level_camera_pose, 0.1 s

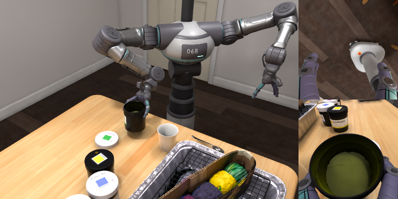R -53 568 812, -43 49 -76, -87 0 49, 72, tips 0 -43 96, 8 40 97, -8 40 97. L 473 578 949, 0 100 0, -98 0 -18, 83, tips 0 50 96, 8 -49 97, -8 -49 97. Camera 660, 0 53 85, 100 0 0
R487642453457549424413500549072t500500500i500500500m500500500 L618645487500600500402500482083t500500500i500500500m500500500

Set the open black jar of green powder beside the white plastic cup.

R491645456457549424413500549057t500523501i500480500m500480500
